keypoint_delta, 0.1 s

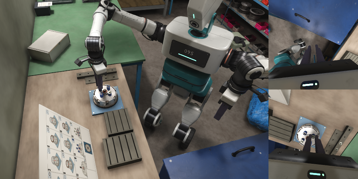R -148 747 690, 0 100 -1, -48 1 88, 16. L 382 648 456, 0 100 0, -67 0 -74, 20. Base. Camera 855, 3 74 67, 100 -5 0

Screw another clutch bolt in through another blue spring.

R501500500496500519500500481 L500500500
